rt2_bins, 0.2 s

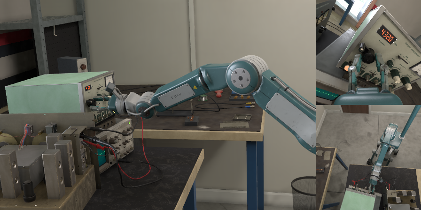R 834 132 1117, 96 28 -1, 21 -71 67, 27. Base. Camera -292 1117 1476, 63 -74 -25, -77 -64 -6

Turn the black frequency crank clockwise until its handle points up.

0 128 128 129 207 151 131 253 128 128 128
